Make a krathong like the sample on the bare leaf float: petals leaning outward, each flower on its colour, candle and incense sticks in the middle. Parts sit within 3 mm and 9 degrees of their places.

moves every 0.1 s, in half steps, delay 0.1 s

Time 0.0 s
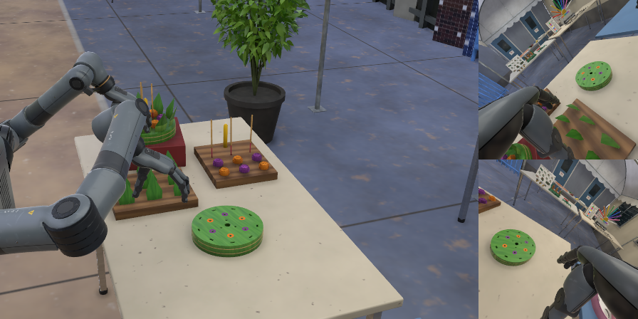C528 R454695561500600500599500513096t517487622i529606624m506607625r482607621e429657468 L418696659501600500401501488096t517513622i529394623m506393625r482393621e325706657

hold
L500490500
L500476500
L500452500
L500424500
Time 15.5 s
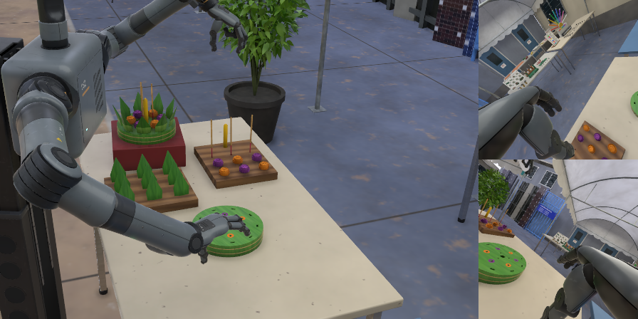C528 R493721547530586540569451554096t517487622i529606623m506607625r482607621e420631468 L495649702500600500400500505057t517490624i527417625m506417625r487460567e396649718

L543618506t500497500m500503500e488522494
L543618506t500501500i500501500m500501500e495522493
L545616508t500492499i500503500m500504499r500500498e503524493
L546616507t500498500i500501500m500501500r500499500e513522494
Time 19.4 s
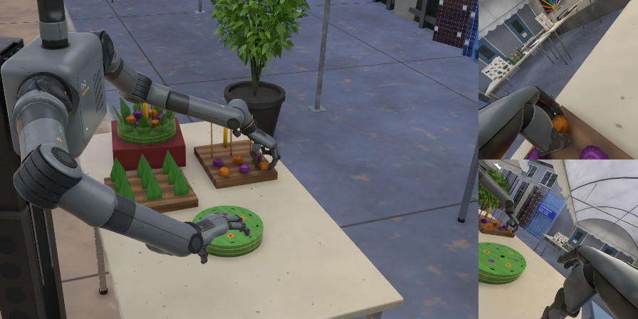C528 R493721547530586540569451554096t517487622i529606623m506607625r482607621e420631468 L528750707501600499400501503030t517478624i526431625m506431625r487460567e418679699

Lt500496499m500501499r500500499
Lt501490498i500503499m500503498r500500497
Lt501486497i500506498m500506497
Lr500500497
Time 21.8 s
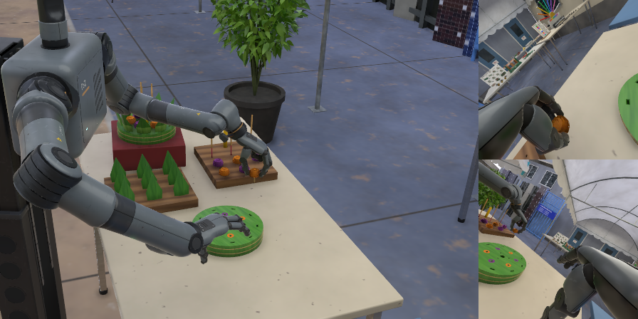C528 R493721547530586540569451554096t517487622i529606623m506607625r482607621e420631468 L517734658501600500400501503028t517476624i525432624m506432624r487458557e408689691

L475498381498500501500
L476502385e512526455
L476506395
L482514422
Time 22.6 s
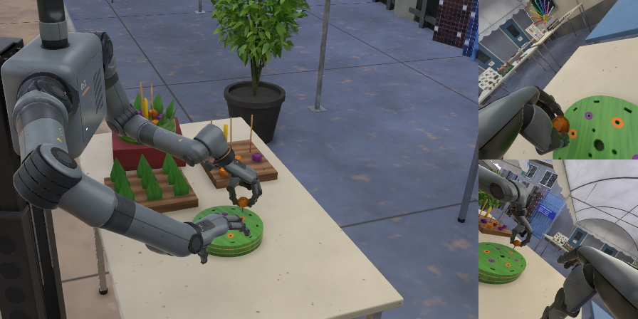C528 R493721547530586540569451554096t517487622i529606623m506607625r482607621e420631468 L509739623500600499400500504028t517476624i525432624m506432624r487458557e410697676

L498506501
L500500500
hold
L501500502
L501504502
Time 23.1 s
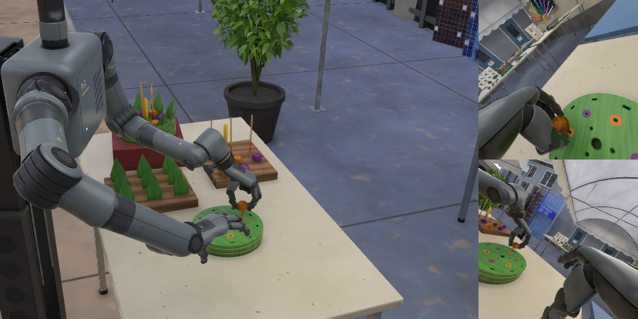C528 R493721547530586540569451554096t517487622i529606623m506607625r482607621e420631468 L508740623500600499400500504027t517476623i525432624m506432624r486457557e410697676

L501510502500500503500
L500512500
L498510501
L498510501
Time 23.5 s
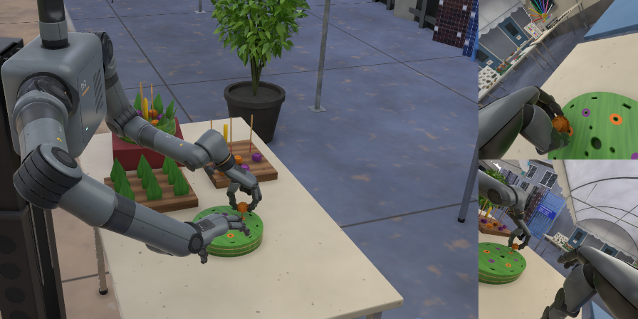C528 R493721547530586540569451554096t517487622i529606623m506607625r482607621e420631468 L509742623498600499400498504027t517476623i525432624m506432624r486457557e410697676

L500510500
L500510500
L500510500
L500512500
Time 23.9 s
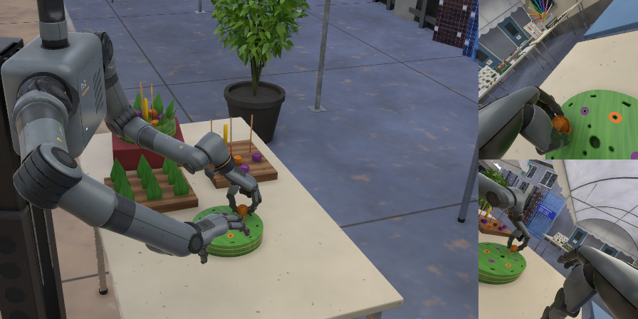C528 R493721547530586540569451554096t517487622i529606623m506607625r482607621e420631468 L509745623498600499400498504027t517476623i525432624m506432624r486457557e410697675

L500510500
L500510500
L500510500
L500512500
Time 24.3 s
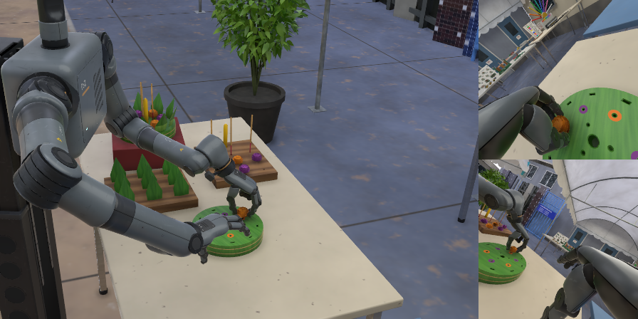C528 R493721547530586540569451554096t517487622i529606623m506607625r482607621e420631468 L509747623498600499400498504027t517476623i525432624m506432624r486457557e410698675

L499510498
hold
L498502501
hold
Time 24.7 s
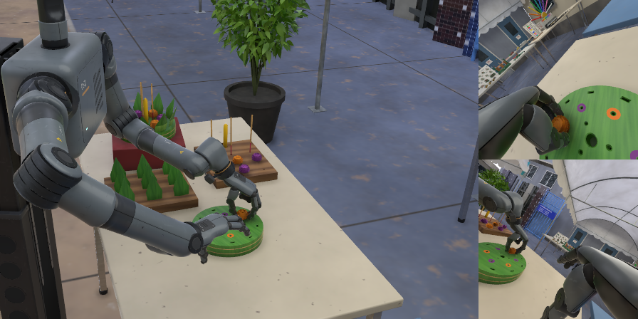C528 R493721547530586540569451554096t517487622i529606623m506607625r482607621e420631468 L509748623498600499400498504027t517476623i525432624m506432624r486457557e410698675

hold
Lt501491498i500505499m500505498
Lt500497500i500502500m500502500
Lt500501500i500499500m500499500
Lt500501500i500499500m500498500
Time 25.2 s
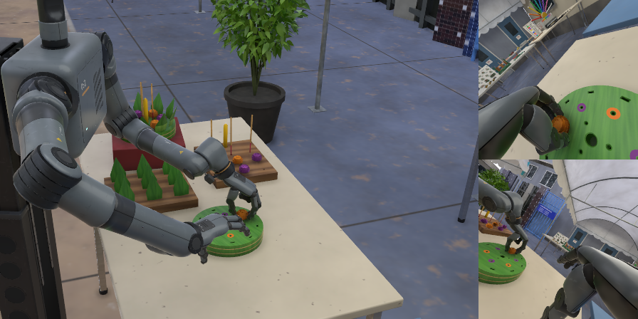C528 R493721547530586540569451554096t517487622i529606623m506607625r482607621e420631468 L508748623498600499400499504029t517477624i525432625m506432624r486457557e409698675

Lt500501500i500498500m500498500
Lt500502500i500497500m500497500
Lt500505500i500495500m500495500r500501502
Lt500504500i500495500m500495500r500501505
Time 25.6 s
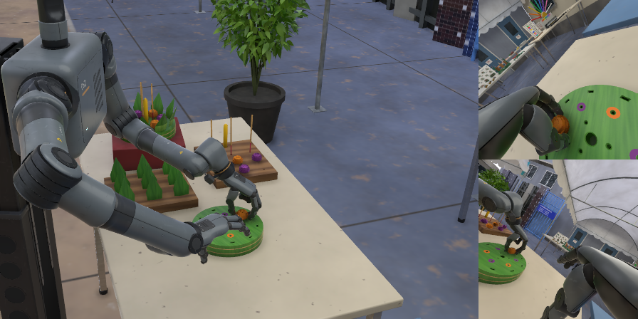C528 R493721547530586540569451554096t517487622i529606623m506607625r482607621e420631468 L508749623498600499400498504035t517480624i526428625m506428624r486457557e409698675

Lr500503507
Lr500502507
L502496499
L502486499r500500503
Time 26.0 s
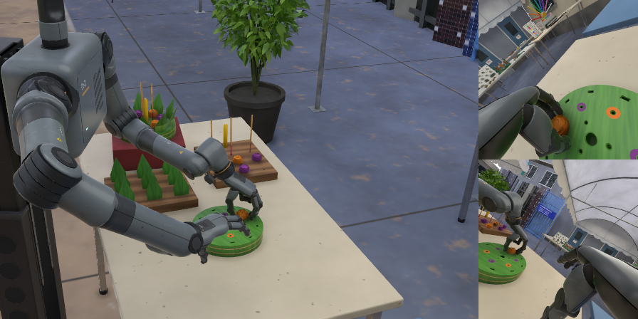C528 R493721547530586540569451554096t517487622i529606623m506607625r482607621e420631468 L509748623498600499400498504041t517482624i526425625m506425624r487460565e410698675

L501474502
L501462504
L500456514t500502500i500497500m500497500
L501464540t500503500i500496500m500496500
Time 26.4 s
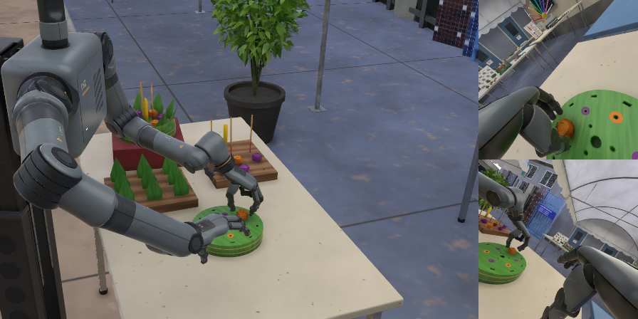C528 R493721547530586540569451554096t517487622i529606623m506607625r482607621e420631468 L509741624499600499400499504042t517483624i526424625m506424624r487460566e410697676

L500476570e487478548
L503486598
L501490616
L501492624499500498500
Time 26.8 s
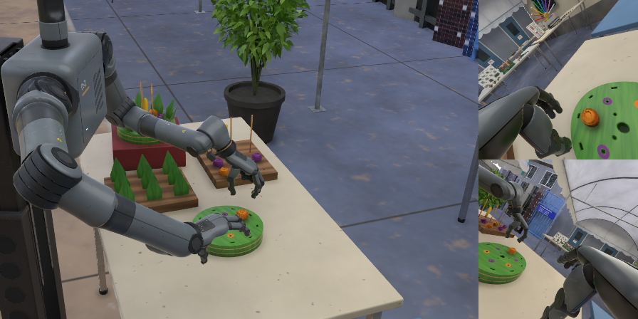C528 R493721547530586540569451554096t517487622i529606623m506607625r482607621e420631468 L509737644498600499400498504048t517485624i526421625m506421624r487460566e406691688

L501494624
L501498624502500499500
L501498624502500499500
L501498624
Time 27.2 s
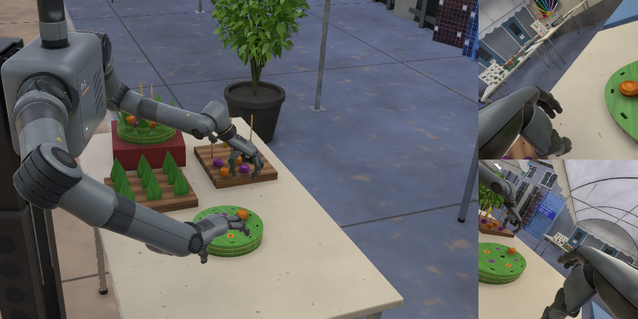C528 R493721547530586540569451554096t517487622i529606623m506607625r482607621e420631468 L510736671500600499400500504048t517485624i526421625m506421624r487460566e399683699

L502498621502500499500
L500498612
L500498598e497460531
L499500569e500470522
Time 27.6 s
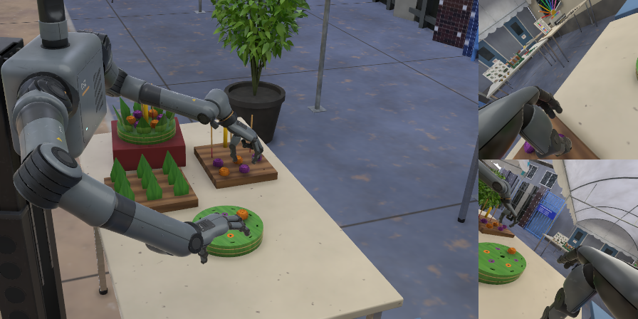C528 R493721547530586540569451554096t517487622i529606623m506607625r482607621e420631468 L510736695500600499400500504048t517485624i526421625m506421624r487460566e398673707

L501500540
L501500519
hold
hold
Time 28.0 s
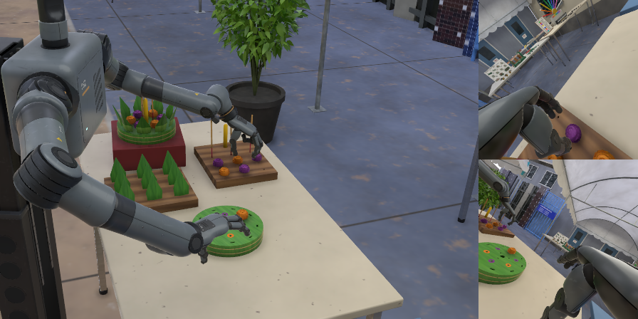C528 R493721547530586540569451554096t517487622i529606623m506607625r482607621e420631468 L510736701500600499400500504048t517485624i526421625m506421624r487460566e398671708

L500500500
hold
L500508500499500498500
L499516498
L499532498
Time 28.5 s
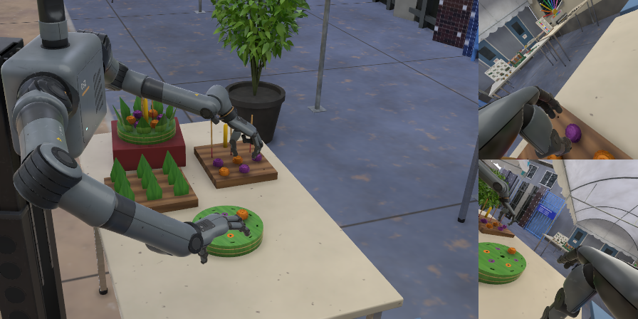C528 R493721547530586540569451554096t517487622i529606623m506607625r482607621e420631468 L510738701501600499400501504048t517485624i526421625m506421624r487460566e398672708

L500544497502498499500
L499550498
L500548500
L500536500
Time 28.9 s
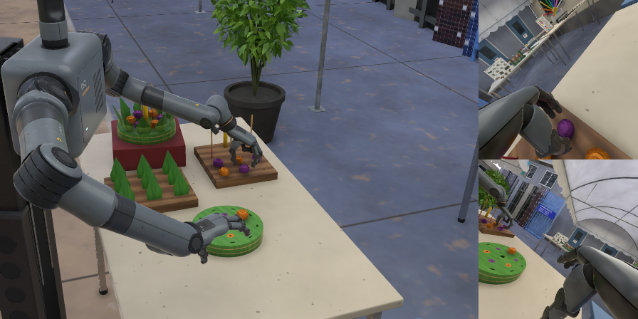C528 R493721547530586540569451554096t517487622i529606623m506607625r482607621e420631468 L510748700501600499400501503048t517485624i526421625m506421624r487460566e399677704

L500522500
hold
hold
hold
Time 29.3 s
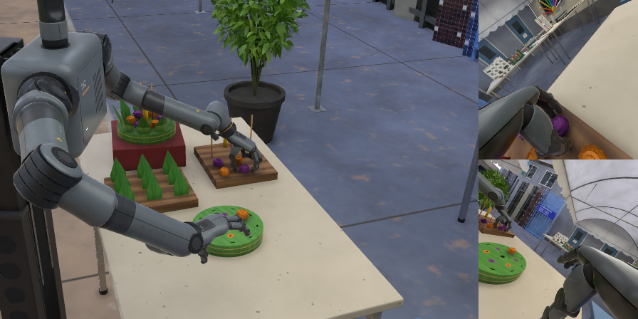C528 R493721547530586540569451554096t517487622i529606623m506607625r482607621e420631468 L510751700501600500400501503048t517485624i526421625m506421624r487460566e400678703

Lt500494500i500505500m500505500
hold
Lt500494500i500505500m500505500
Lt500496500i500505500m500505500
Lt500496500i500505500m500505500
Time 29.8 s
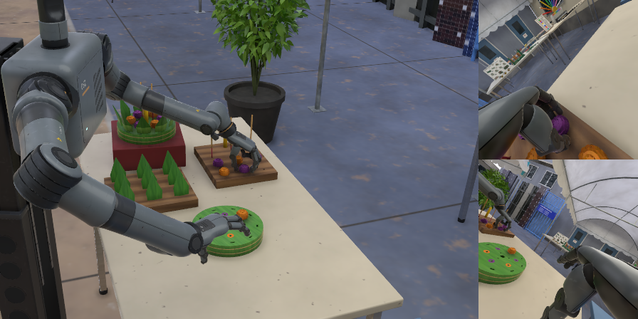C528 R493721547530586540569451554096t517487622i529606623m506607625r482607621e420631468 L510751700501600500400501503037t517479624i526426625m506426624r487460566e399678703

Lt500496500i500505500m500505500
Lt500496500i500505500m500505500
Lt500501500i500505500m500499500
Lt500495499i500501499m500501499
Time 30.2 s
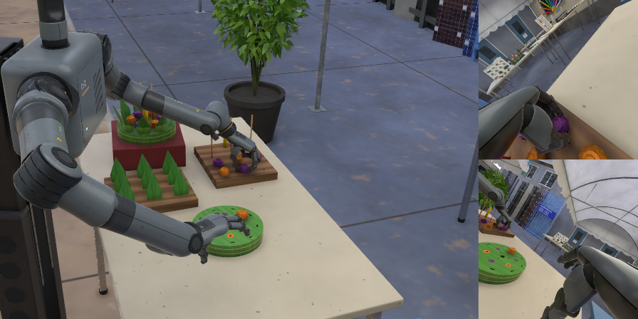C528 R493721547530586540569451554096t517487622i529606623m506607625r482607621e420631468 L510751700501600500400501503030t517477624i526431625m506431625r487460566e400678703

Lt501490498i500503499m500504499r500500498
Lt501487497i500504499m500505499r500500497
Lt501491498i500504499m500504499
Lt501491498i500505499m500505498r500500497
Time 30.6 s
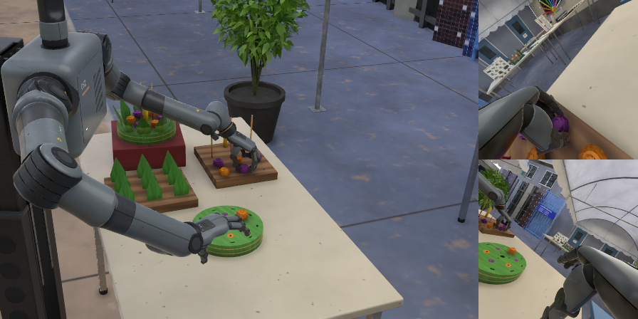C528 R493721547530586540569451554096t517487622i529606623m506607625r482607621e420631468 L510751700501600500400501503028t517475623i526431625m506430625r487460565e399678703

Lr500500497
hold
L500500500t501490498i500505499r500500497
Lm500505499
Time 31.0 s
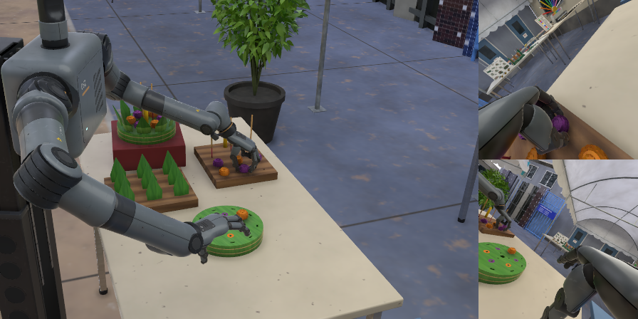C528 R493721547530586540569451554096t517487622i529606623m506607625r482607621e420631468 L510751701501600500400501503028t517475623i526431624m506431624r487460561e399678703

L500492500i500506499r500499497
L500480500
L500464500t501489498m500506498r500499498
L500452500r500499499
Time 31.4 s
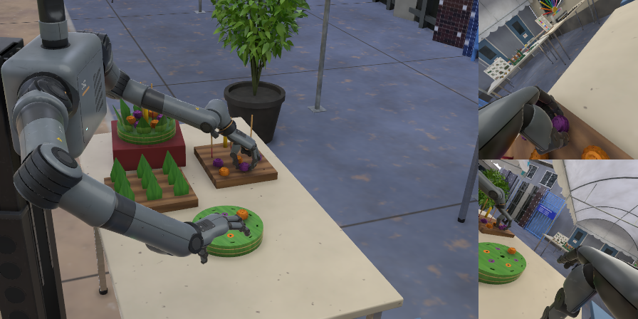C528 R493721547530586540569451554096t517487622i529606623m506607625r482607621e420631468 L510747700501600500400501503028t517475623i525431625m506431625r487459558e399676705

L505452489r500499499
L513466466t501488497r500499499
L523474438
L530480406
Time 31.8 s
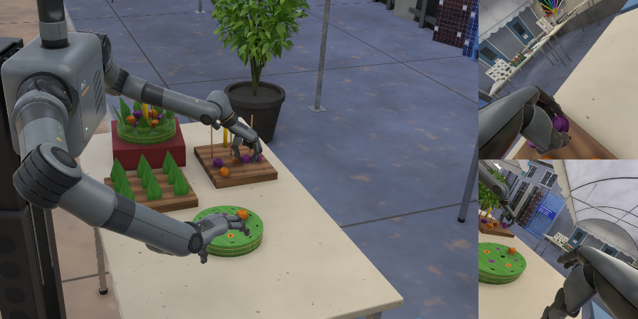C528 R493721547530586540569451554096t517487622i529606623m506607625r482607621e420631468 L513738694501600500400501503028t517475623i525431625m506431624r486458556e400676705

L529484385i500506498m500506498
L526486377t502487497
L519488374
L513490372
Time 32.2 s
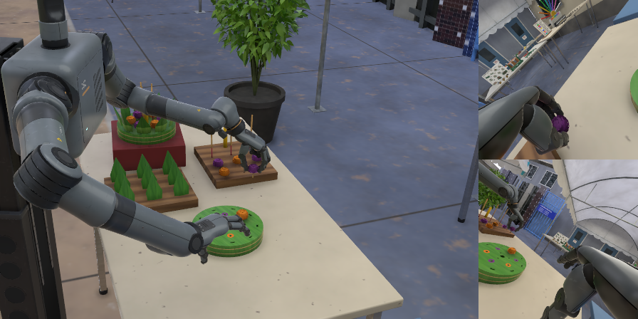C528 R493721547530586540569451554096t517487622i529606623m506607625r482607621e420631468 L518735667501600500400501503027t517475623i525431624m506431624r486457556e407685696

L504492370
L499492369498502501500
L493496371e531528447
L486498371e528526446
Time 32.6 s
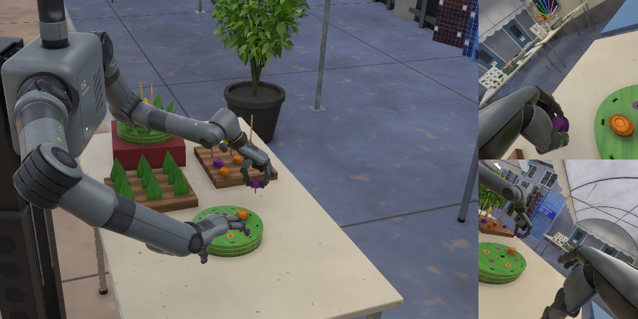C528 R493721547530586540569451554096t517487622i529606623m506607625r482607621e420631468 L518734639501600499400501504027t517475623i525431624m506431624r486457556e414692684

L479500376e520526442
L474504382e515524441
L473510402e508518448
L477514428e502514462
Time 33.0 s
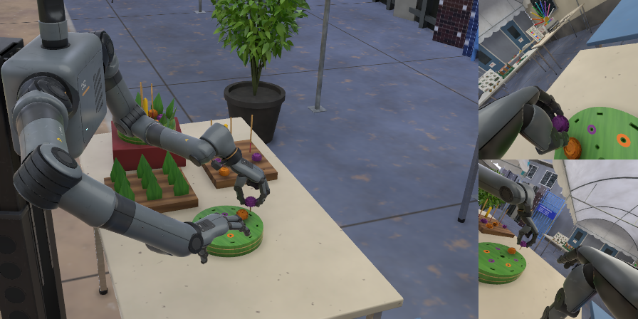C528 R493721547530586540569451554096t517487622i529606623m506607625r482607621e420631468 L513735614501600499400501503027t517475623i525431624m506431624r486457556e417697672

L483522458e498508477
L493530483
L499524498
L500512503
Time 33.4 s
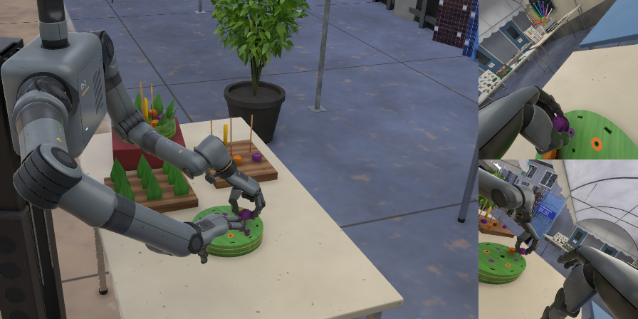C528 R493721547530586540569451554096t517487622i529606623m506607625r482607621e420631468 L511740609500600499400501504027t517475623i525431624m506431624r486457556e417698668

hold
L500500500
hold
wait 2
L500504500
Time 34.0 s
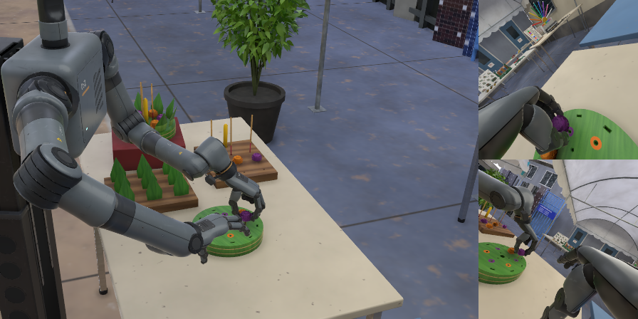C528 R493721547530586540569451554096t517487622i529606623m506607625r482607621e420631468 L511741609501600499400501504027t517475623i525431624m506431624r486457556e417698669

L500508500500498500500
L500510500
L500510500
L498510501
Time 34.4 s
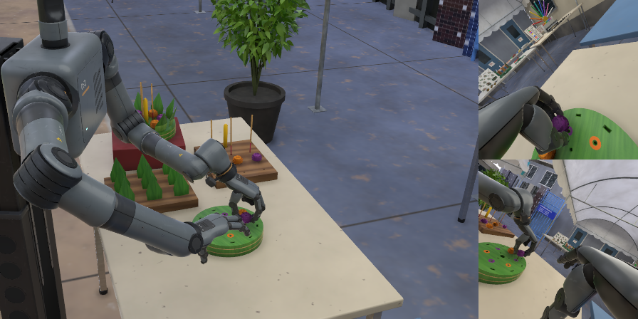C528 R493721547530586540569451554096t517487622i529606623m506607625r482607621e420631468 L511743609500600499400501503027t517475623i525431624m506431624r486457556e416699668

L498510501
L500512500
L500512500
L500510500
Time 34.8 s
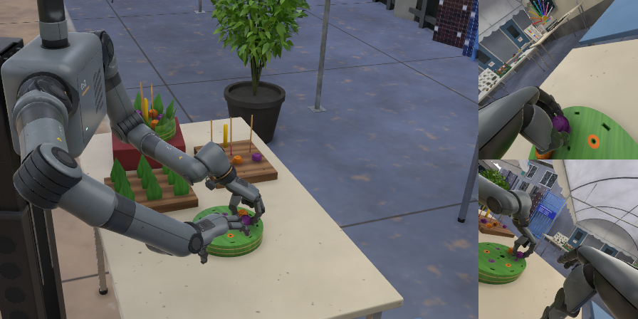C528 R493721547530586540569451554096t517487622i529606623m506607625r482607621e420631468 L511745609500600499400501503027t517475623i525431624m506431624r486457556e416699668

L500510500
L500510500
L500510500
L500510500
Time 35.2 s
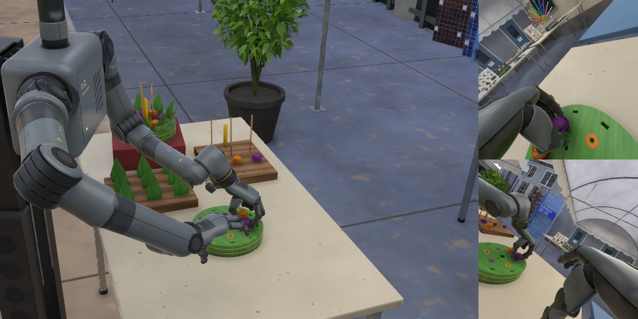C528 R493721547530586540569451554096t517487622i529606623m506607625r482607621e420631468 L511747609500600499400500503027t517475623i525431624m506431624r486457556e416699667

L500510500
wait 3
Lt500494499i500503500m500503499
Lt500501500i500501500m500501500
Li500499500m500499500
Lt500501500i500498500m500498500
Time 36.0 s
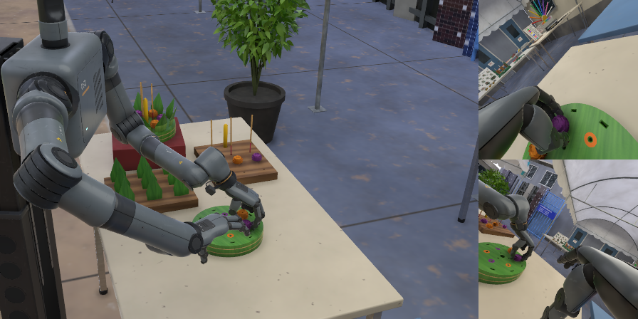C528 R493721547530586540569451554096t517487622i529606623m506607625r482607621e420631468 L511748609501600499400501503030t517477624i526431624m506431624r486457556e416699667

Lt500501500i500497500m500497500
Lt500502500i500497500m500497500
Lt500505500i500496500m500496500r500501504
Lr500502506
